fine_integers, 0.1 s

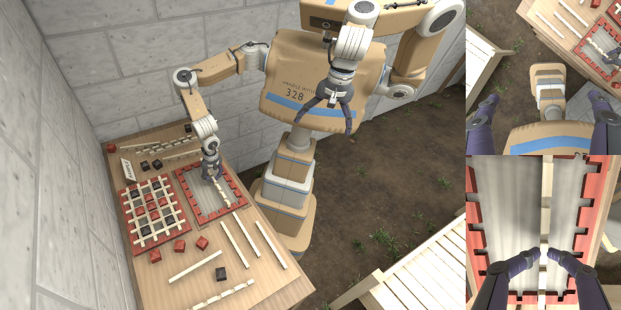R 370 -311 866, 0 3 -100, -76 65 2, 6, tips 0 -11 145, 0 12 146. L 342 51 1270, 0 0 -100, 0 -100 0, 126, tips 0 75 146, 0 -74 147. Base. Camera 952 -1 1718, -64 -24 -73, -37 93 1
37042,-31078,86628,-13160,28402,471,581,0,-1081,14510,0,1160,14589,34245,5092,127038,-31391,0,31,12610,0,7455,14602,0,-7403,14656,0,0,0

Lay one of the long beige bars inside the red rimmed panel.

37090,-31152,86460,-13140,28402,471,0,0,655,13622,0,-1503,13113,34270,5101,127026,-31404,-2,22,12610,0,7455,14602,0,-7403,14656,10,-2,1
